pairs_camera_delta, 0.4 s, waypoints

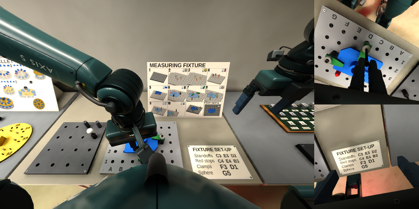R 306 16 322, 0 72 70, 100 0 0, 110. L -60 128 324, 0 72 69, -97 18 -19, 9. Base. Head 0 44. Camera 478, 0 -72 -69

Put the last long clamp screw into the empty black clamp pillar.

R: position x=+0 y=+0 z=+0 | L: position x=+0 y=+5 z=+5 rotation rx=+0.1 ry=+0.0 rz=+0.0 grip=-9 | base forward=+0 left=+0 turn_left=+0.0
